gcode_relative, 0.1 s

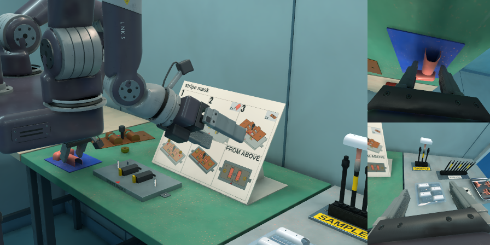R 258 -431 301, 82 -21 -53, 2 -92 39, 94. L 238 321 31, -8 50 -86, -98 -18 -1, 50. Base. Camera -299 -1087 595, 55 78 -29, 82 -58 0

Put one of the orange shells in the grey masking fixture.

T2 G91 G1 X-0.1 Y0.5 Z-1.0
